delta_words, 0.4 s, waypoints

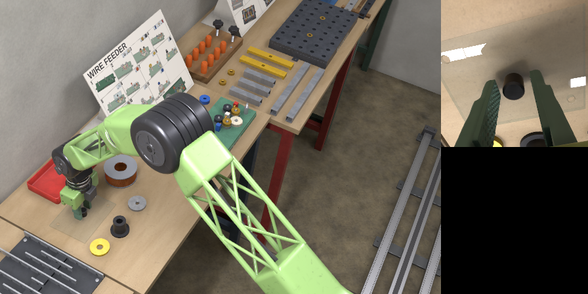R -271 1341 983, 0 100 0, 43 0 90, 35. Base. Camera 1352, 7 72 69, 100 -9 0

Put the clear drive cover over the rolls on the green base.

R down 4 near 1 B500500500
